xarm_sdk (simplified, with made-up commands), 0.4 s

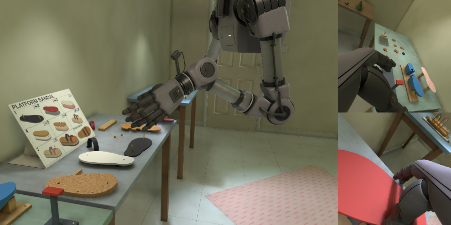R 312 -698 20, 5 9 -99, 6 -99 -9, 96, tips 15 -12 123, 26 105 124, 5 105 125, -11 40 66, -27 38 60. L 407 310 352, 84 -29 -45, -22 -95 20, 96, tips 15 12 123, 26 -105 124, 5 -106 125, -16 -106 122, -40 -102 103. Base. Camera 351 1024 526, -5 -96 -26, -100 5 3
right.set_servo_cartesian([312.5, -698.0, 19.8, -175.1, -3.2, 3.4])
right.set_gripper_position(850)
right.move_thumb(15.0, -12.3, 123.0)
right.move_index(25.9, 105.4, 124.4)
right.move_middle(5.0, 105.4, 125.0)
right.move_ring(-11.3, 39.9, 66.3)
right.move_little(-27.1, 37.7, 59.6)
left.set_servo_cartesian([407.4, 309.5, 352.0, 155.6, -60.3, 8.5])
left.set_gripper_position(850)
left.move_thumb(15.0, 12.0, 123.1)
left.move_index(25.9, -105.4, 124.4)
left.move_middle(5.0, -106.2, 125.3)
left.move_ring(-16.1, -106.3, 121.7)
left.move_little(-39.7, -102.0, 103.2)
base.move(0.0, 0.0, 0.0)

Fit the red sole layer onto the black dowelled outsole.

right.set_servo_cartesian([312.4, -695.9, 17.2, -174.8, -3.3, 3.4])
right.set_gripper_position(815)
right.move_thumb(15.0, -7.3, 124.0)
right.move_index(25.9, 100.4, 125.4)
right.move_middle(5.0, 98.4, 125.3)
right.move_ring(-11.1, 39.4, 66.9)
right.move_little(-26.9, 37.8, 59.9)
left.set_servo_cartesian([407.4, 309.9, 352.0, 155.6, -60.3, 8.4])
